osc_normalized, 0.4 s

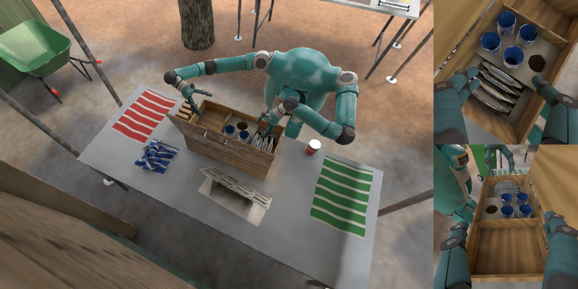R 391 -445 368, 1 85 -52, 100 0 1, 126, tips 0 -75 146, 12 74 147, -12 74 147. L 381 -103 307, 25 -46 -85, -87 -49 1, 91, tips 0 55 146, 12 -54 147, -12 -54 146. Base. Camera 1111 5 1382, -43 -23 -87, -42 91 -3

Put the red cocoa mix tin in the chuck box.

[0.000, 0.000, 0.000, 0.000, 0.000, 0.000, -1.00, 0.000, 0.000, 0.000, 0.000, 0.000, 0.000, 0.000, 0.000, 0.000, -0.066, 0.516, 0.012, 0.104, 0.059, 0.061, -0.46, 0.000, 0.000, 0.000, 0.000, 0.000, 0.000, 0.000, 0.000, 0.000, 0.000, 0.000, 0.000]
